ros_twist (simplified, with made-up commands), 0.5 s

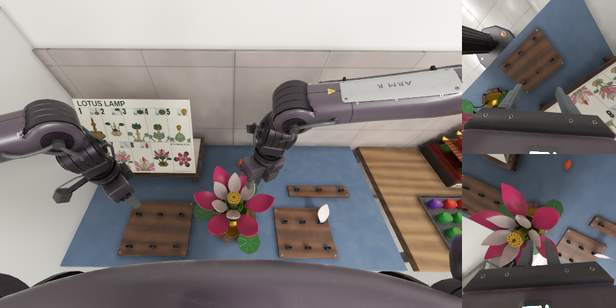R 377 -67 244, -8 15 -99, 47 -87 -17, 24. L 346 300 231, 0 0 -100, 73 68 0, 70. Base. Head 0 54. Camera 129 2 739, 58 0 -81, 0 -100 0

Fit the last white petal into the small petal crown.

right_twist: {linear: {x: 0.002, y: -0.197, z: -0.022}, angular: {x: -0.02, y: -0.01, z: 0.72}}
right_gripper: {position: 0.024}
left_twist: {linear: {x: 0.000, y: -0.001, z: 0.000}, angular: {x: 0.00, y: 0.00, z: 0.00}}
left_gripper: {position: 0.070}
cmd_vel: {linear: {x: 0.000, y: 0.000}, angular: {z: 0.000}}
head: {pan: 0.00, tilt: 0.00}
